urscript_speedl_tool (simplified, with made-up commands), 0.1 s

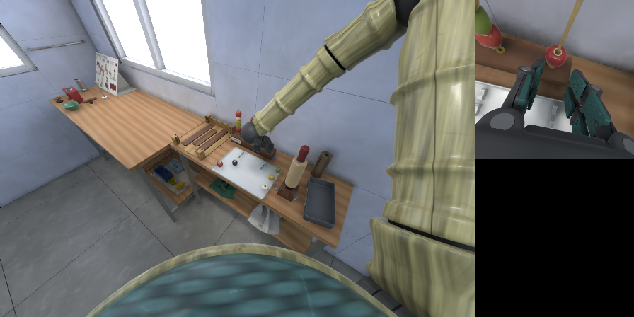R 145 545 611, 39 77 51, 81 -1 -59, 41. Head -6 46. Camera 642, 0 72 70, 100 0 0

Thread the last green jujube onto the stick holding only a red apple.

speedl(in_tool([-0.092, 0.177, -0.041, -0.38, -0.04, 0.20]), a=5)
rq_move(179)
set_head([0.00, 0.00])
